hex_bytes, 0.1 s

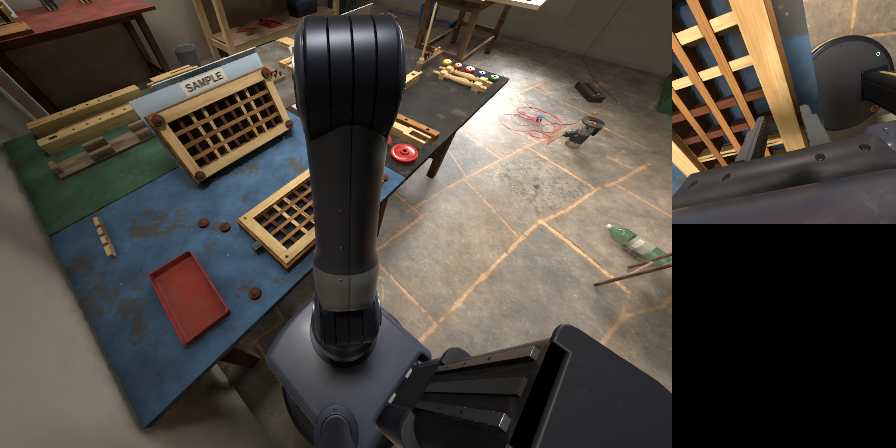R -5 595 459, -1 100 -1, 74 0 -67, 45. Base. Head -46 56. Camera 664, 0 83 56, 100 0 0

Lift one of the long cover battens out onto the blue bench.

8097FD85280080080097E800800800800800
